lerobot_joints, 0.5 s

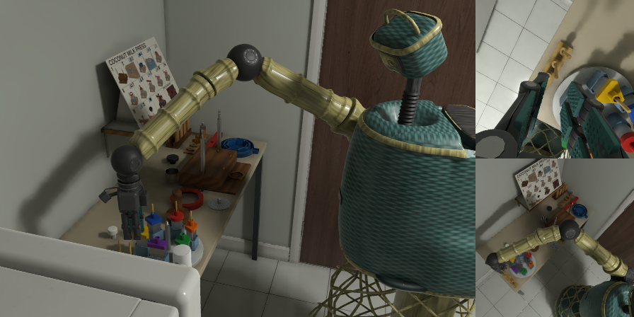R joints 121 -3 45 74 140 62 46, 816 168 189, -1 3 -100, 8 -100 -3, 28. Torso joints 581. Camera 426 1236 1005, 7 -88 -46, -100 -9 2
{"j1.pos": 121.3, "j2.pos": -2.9, "j3.pos": 45.5, "j4.pos": 74.5, "j5.pos": 139.9, "j6.pos": 61.8, "j7.pos": 46.4, "grip.pos": 25, "t1.pos": 580.7}

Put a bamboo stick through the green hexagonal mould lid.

{"j1.pos": 120.7, "j2.pos": -3.0, "j3.pos": 45.3, "j4.pos": 74.6, "j5.pos": 139.5, "j6.pos": 60.9, "j7.pos": 46.8, "grip.pos": 17, "t1.pos": 580.7}
